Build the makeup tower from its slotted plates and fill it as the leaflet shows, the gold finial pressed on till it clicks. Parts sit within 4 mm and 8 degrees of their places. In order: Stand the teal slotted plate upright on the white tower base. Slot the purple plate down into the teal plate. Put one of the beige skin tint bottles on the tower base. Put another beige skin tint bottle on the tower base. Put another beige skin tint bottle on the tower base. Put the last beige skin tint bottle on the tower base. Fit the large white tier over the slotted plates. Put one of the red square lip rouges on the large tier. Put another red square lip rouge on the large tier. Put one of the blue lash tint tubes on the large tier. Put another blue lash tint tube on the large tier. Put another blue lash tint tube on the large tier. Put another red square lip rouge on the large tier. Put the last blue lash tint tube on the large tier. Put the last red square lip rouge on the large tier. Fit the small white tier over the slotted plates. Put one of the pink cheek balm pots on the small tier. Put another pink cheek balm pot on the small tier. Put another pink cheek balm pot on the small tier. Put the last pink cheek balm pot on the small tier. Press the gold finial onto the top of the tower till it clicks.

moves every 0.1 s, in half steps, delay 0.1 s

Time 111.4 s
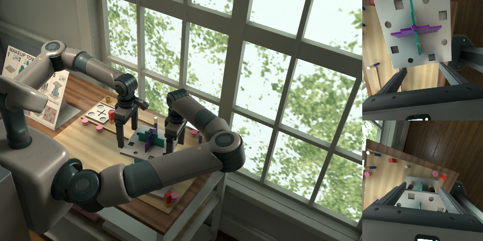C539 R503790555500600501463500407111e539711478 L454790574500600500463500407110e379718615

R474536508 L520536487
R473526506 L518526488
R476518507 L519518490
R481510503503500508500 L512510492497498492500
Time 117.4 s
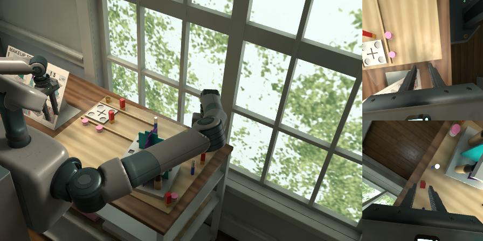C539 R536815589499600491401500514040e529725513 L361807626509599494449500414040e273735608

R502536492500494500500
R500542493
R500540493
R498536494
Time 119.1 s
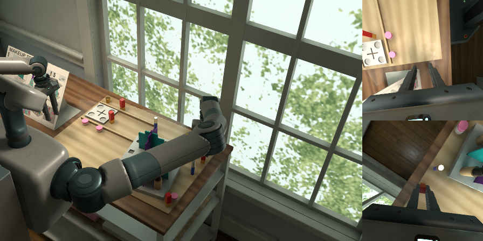C539 R536822588499600491401500511019e529729513 L361807626509599494449500414040e273735608

R498384497500508500500e493436493
R495368496500510500500
R482362488500514500500
R465366475500516500500
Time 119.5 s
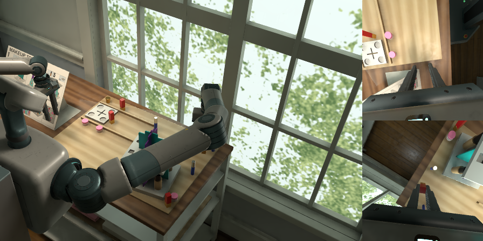C539 R536804588499600492401500515019e529720510 L361807626509599494449500414040e272735608

R439382459498518501500
R416400445498518501500
R399420435498516501500
R388436428498516501500
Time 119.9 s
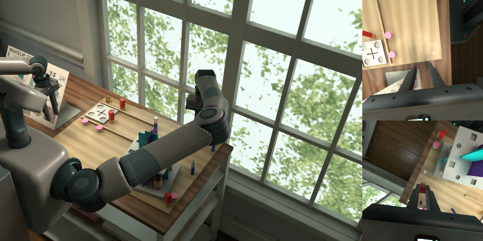C539 R526786582499600492403501524019e529708504 L361807626509599494449500414040e273735608

R385446425498516501500e501450451
R384452426499516503500e497452456
R395468432499514503500
R412494443499510503500
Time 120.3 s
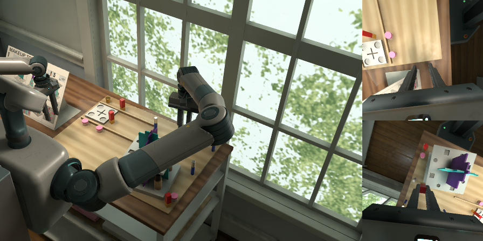C539 R508777571498600492405501533019e530699495 L361807626509599494449500414040e273735608

R440518460498508501500
R466536477
R486538490
R496534493
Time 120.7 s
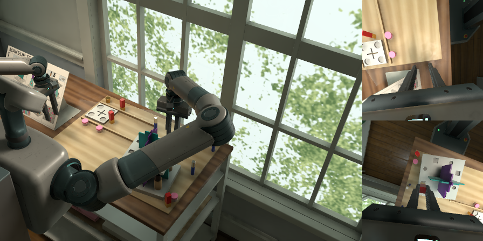C539 R499779565497600492407501537019e530697492 L361807626509599494449500414040e273736608

R499522496
hold
R499504498
hold
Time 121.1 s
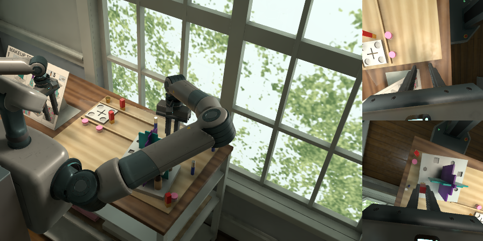C539 R498783565497600492407500537019e531699492 L361807626509599494449500414040e273736608

hold
hold
R501498497
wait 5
R501500497
R500504500
R500508500
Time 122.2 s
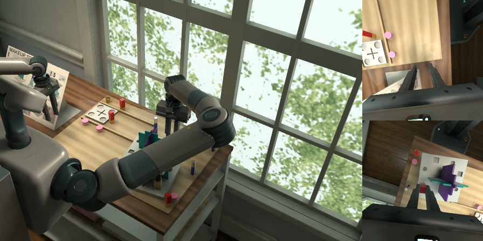C539 R498783565497600492407500537019e531700492 L361807626509599494449500414040e273736608

R500510500
R501510497
R501510497
R501508497
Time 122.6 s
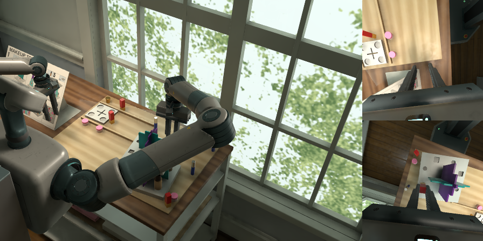C539 R498785565497600492407500537019e531700493 L361807626509599494449500414040e273736608

R501508497
R501506497
hold
hold
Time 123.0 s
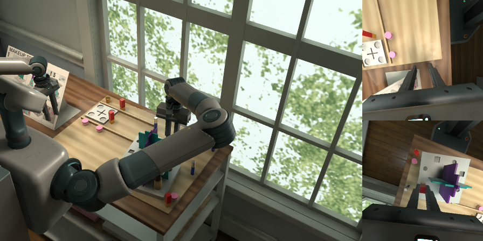C539 R499786565497600492407500537019e531701493 L361807626509599494449500414040e273736608

hold
R499500498500500500521
hold
hold
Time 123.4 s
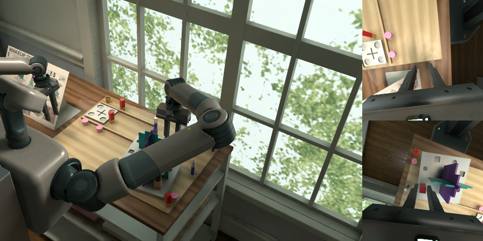C539 R499787565497600492407500537040e531701493 L361807626509599494449500414040e273736608

hold
R501494497
R502476499
R501454502
R502428503e488466496
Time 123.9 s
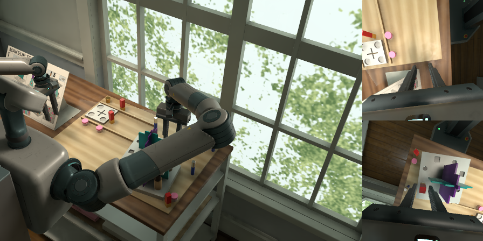C539 R499786565497600491407500537040e531701493 L361807626509599494449500414040e273736608

R502414496498504501500
R505416468495514503500
R509428430490524507500
R516452394488532508500
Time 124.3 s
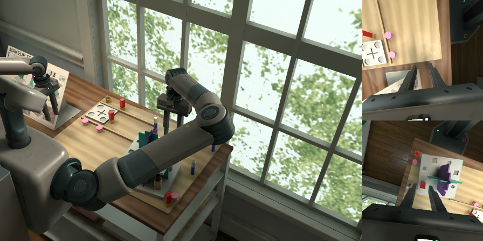C539 R499774565496600491408500539040e530696491 L361807626509599494449500414040e273735608

R519474370487534509500
R520502360485536510500e530520389
R518524361483538511500
R513558381484540513500
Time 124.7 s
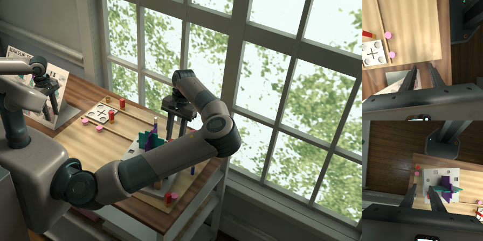C539 R502769547490599486416499554040e534696475 L361807626509599494449500414040e273735608

R508588404483542514500
R503614436486540514500
R499628462487538513500e527586482
R496636483489534512500
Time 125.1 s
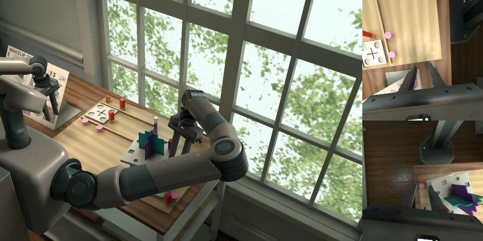C539 R503780531479596481430499572040e538705462 L361807626509599495449500414040e273736608

R492636491491532511500
R488628493492526510500
R485612491494520506500
R485588491498512504500e510560508
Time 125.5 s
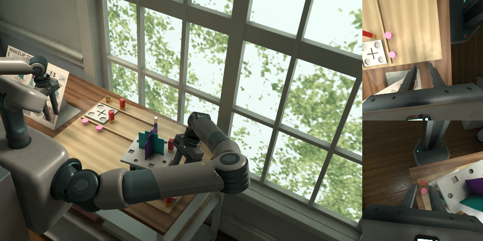C539 R503802529469593480445499583040e542717462 L361807626509599495449500414040e273735608

R483566489498508501500
R490540492
hold
hold
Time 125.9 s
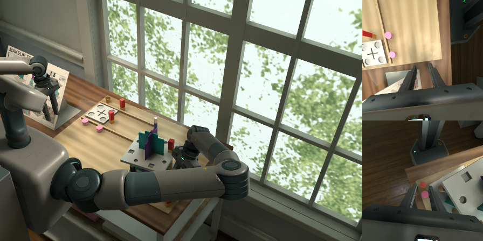C539 R500814527466592480449500586040e543725462 L361807626509599495449500414040e273735608

hold
hold
R492516496
R486534493501502502500
R482550491
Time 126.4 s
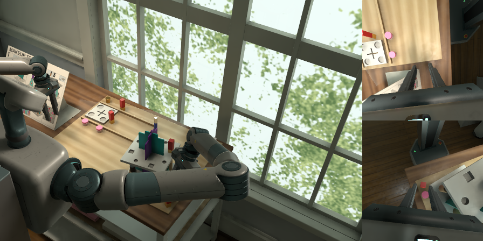C539 R500816527466592481450500586040e543726462 L361807626509599495449500414040e273735608

R482548491
R487534492
R491518494
hold
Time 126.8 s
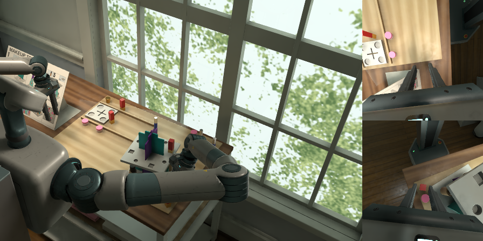C539 R497823526466592481450499587040e543729463 L361807626509599494449500414040e273735608

hold
hold
R499498498500500500472
hold
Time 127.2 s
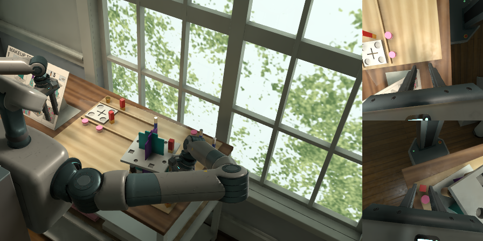C539 R497824526466592481450499587040e543730463 L361807626509599495449500414040e273735608

hold
hold
R501496497
R501480494
R503460486500500500504
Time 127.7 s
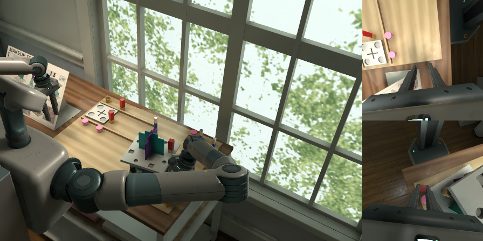C539 R497824526466592481450499587019e543729463 L361807626509599494449500414040e273735608

R505436478500504500500
R507418471500510500500e496472447
R505400475500522500500e494466437
R502386484500532500500
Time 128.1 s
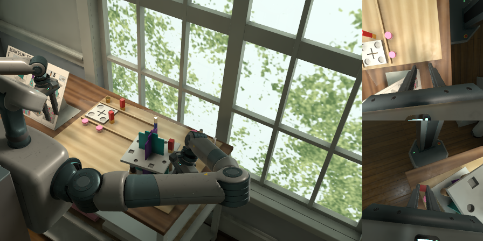C539 R498814523465592482453499588019e543727458 L361807626509599494449500414040e273735608

R497376495500542500500
R497374502498546501500
R491378508498548501500
R487386516498548501500
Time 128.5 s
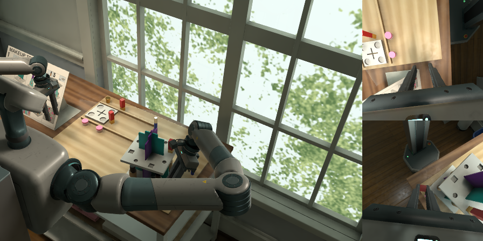C539 R498795522462592491474499597019e542722447 L361807626509599494449500414040e273736608

R474400527498550501500e491462487
R463414539500550500500e492458506
R450432555500550500500
R439448567500548500500
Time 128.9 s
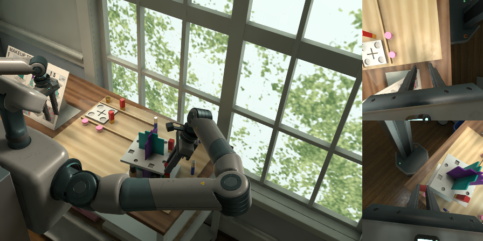C539 R494780527461592501501500600019e541717443 L361807626509599494449500414040e273736608

R428464579501548502500
R424480581501546502500
R434504570501538502500
R448526551501528502500
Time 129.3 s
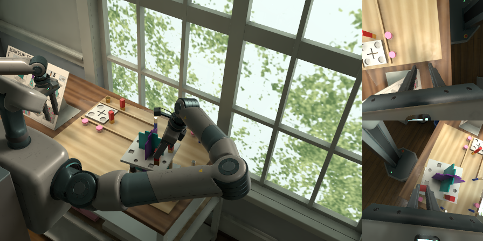C539 R484774539463592510527500596019e540710451 L361807626509599495449500414040e273736608

R468540531501518502500
R486542514
R495536503e502506513
R499528498
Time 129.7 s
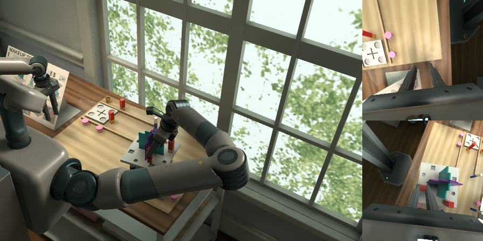C539 R478780545464592514536500593019e540708458 L361807626509599494449500414040e273736608

hold
hold
R501502497
hold
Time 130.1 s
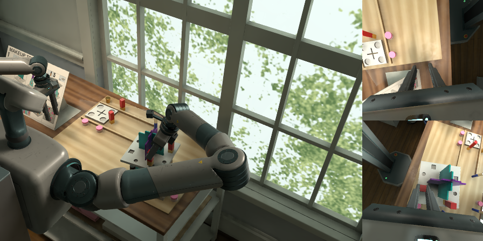C539 R478783545464592515537500593019e540709459 L361807626509599495449500414040e273735608

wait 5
R501500497
R503504498
R503508498
R503510498
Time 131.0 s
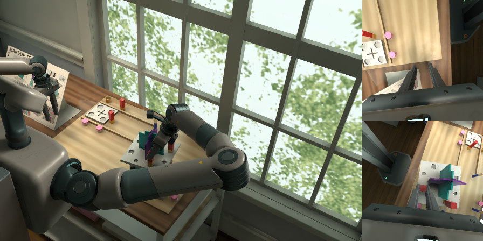C539 R479784544464592515536500593019e540709459 L361807626509599494449500414040e273736608

R501510497
R501510497
R499508498
R499508498
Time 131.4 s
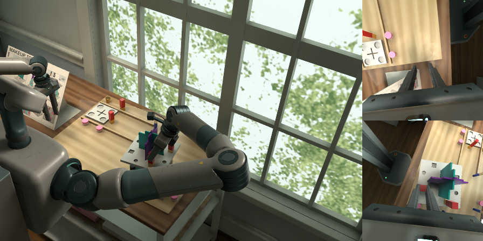C539 R479785544464592515537500593019e540710459 L361807626509599494449500414040e273736608

R499506498
hold
hold
hold
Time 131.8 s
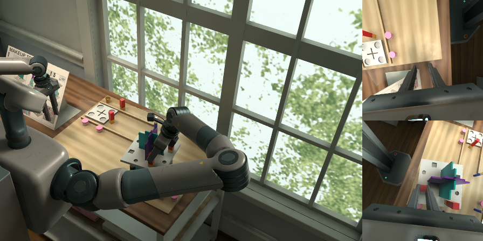C539 R479787544464592515537500593019e540711459 L361807626509599494449500414040e273736608

R499500498500500500521
hold
hold
hold
R504490495
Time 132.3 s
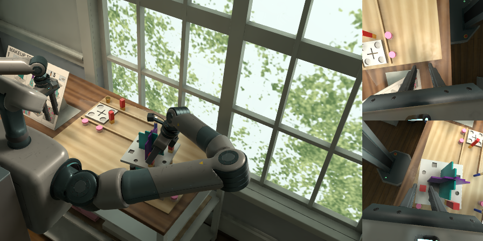C539 R479787544463592514537500593040e540711459 L361807626509599494449500414040e273736608

R510470493
R523454487501498497500
R538446482501494497500
R555464471498484494500
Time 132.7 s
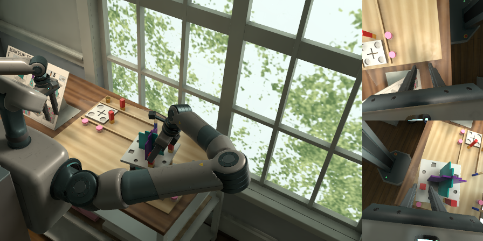C539 R481782544464592514536500593040e540710457 L361807626509599494449500414040e273736608

R573502461498472489500
R583540462497462488500e504522485
R586562474497456485500
R586564496499454484500
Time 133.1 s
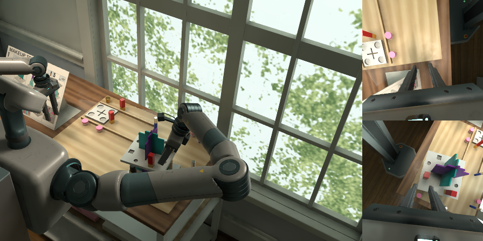C539 R492783538467594509522499598040e540712452 L361807626509599495449500414040e273736608

R579560522500454481500
R576554546500454481500
R570548569502454482500
R568542585503454483500
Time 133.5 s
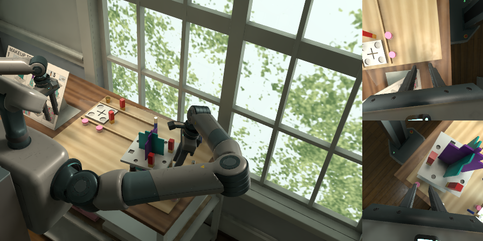C539 R505793542474597500496499600040e541714458 L361807626509599495449500414040e273736608

R566540596505454482500e490500615
R566538600505454482500e485500615
R565538601505454482500e481504616
R561542596505456482500e480512607
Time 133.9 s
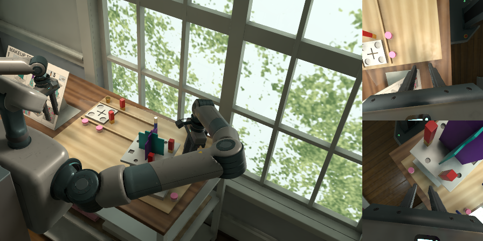C539 R516799557483598496471498596040e540714475 L361807626509599495449500414040e273736608

R551550584504462485500
R537556564504472488500
R521556539504482492500
R509546518
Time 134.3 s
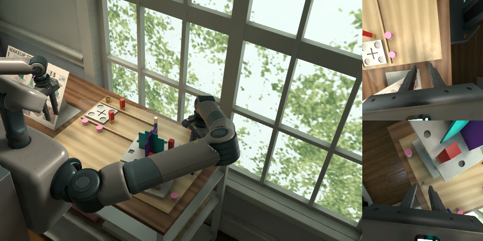C539 R524807570491599495452500588040e537717490 L361807626509599494449500414040e273735608

R503528505
hold
hold
hold
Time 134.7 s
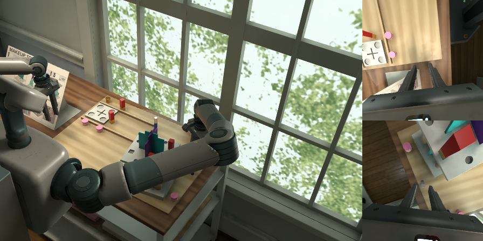C539 R524812572492600496450500587040e537720493 L361807626509599495449500414040e273735608

hold
R498518497500500500496
R497536495
R494552494
R495552496
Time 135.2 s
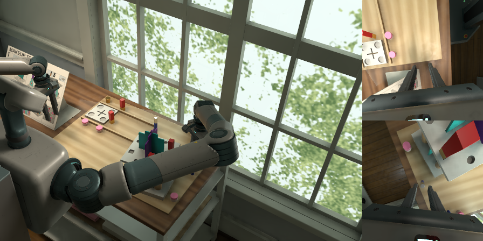C539 R524814571492600496450500587036e537721493 L361807626509599495449500414040e273735608

R495538496
R498520497
R499506498500500500500
hold
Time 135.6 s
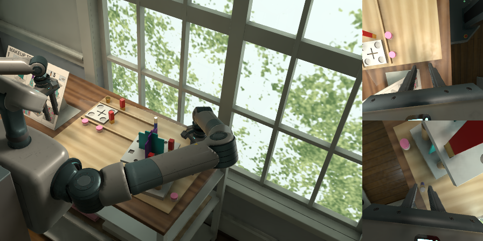C539 R524821571492600496450500587036e537725494 L361807626509599494449500414040e273735608

hold
hold
R499498498500500500473
hold
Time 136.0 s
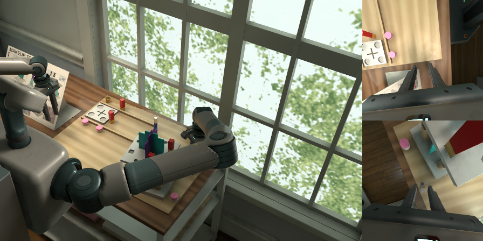C539 R524822571492600496450500587036e537725494 L361807626509599494449500414040e273735608

hold
hold
R501486497
R501464497
R501432497500494500500e496468498
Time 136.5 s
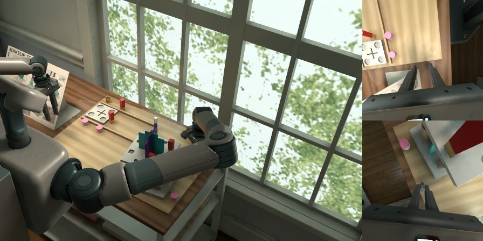C539 R524822571492600496450500587015e537725494 L361807626509599494449500414040e273735608

R499404498500488500500e494452494
R499380498500478500500
R499364498500468500500
R496358493500460500500
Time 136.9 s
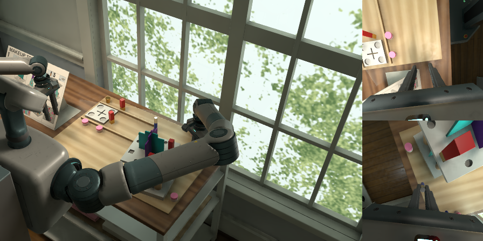C539 R524809571493600496445500584015e537718492 L361807626509599494449500414040e273735608

R488356489500454500500
R472366475500452500500
R451380463500450500500e488444482
R427404448497450499500e490448473
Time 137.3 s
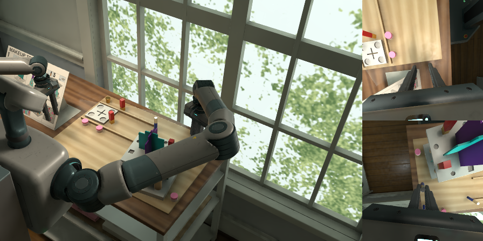C539 R522787570494600494428500569015e535709489 L361807626509599494449500414040e273735608

R405430433497450499500e493458471
R392452423498452501500e496470469
R385470417498454501500e499478469
R394490424499460503500e500486478
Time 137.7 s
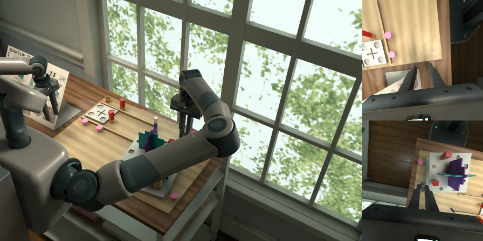C539 R509774561497600493412501547015e534701484 L361807626509599494449500414040e273736608

R409512435498468501500
R437532455498478501500
R463542474
R484542487
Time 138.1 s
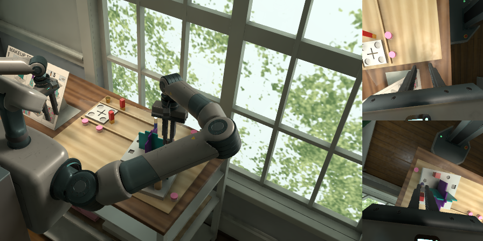C539 R494774551499600492404501528015e534699481 L361807626509599495449500414040e273735608

R496534493
R499524496501500502500
hold
hold
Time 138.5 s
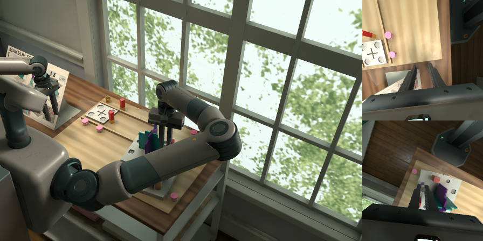C539 R492780549498600491404500526015e535702482 L361807626509599494449500414040e273735608

hold
hold
hold
R501500497
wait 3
R499500498
R498502501
R499506503
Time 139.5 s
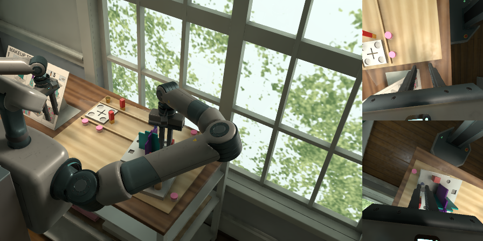C539 R492781549498600492404500526015e536703481 L361807626509599494449500414040e273735608

R499510503
R500510500
R499510498
R501508497
